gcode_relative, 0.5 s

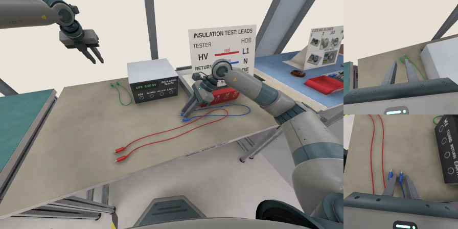R 546 -121 21, -3 49 -87, 100 5 0, 30. L 816 329 200, 54 6 -84, 11 -99 0, 30. Base. Camera 135 -8 455, 68 -7 -73, -10 -99 0

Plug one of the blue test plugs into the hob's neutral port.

T1 G91 G1 X0.8 Y-1.0 Z-3.2 A0.4 B-0.5 C0.6 S30.0
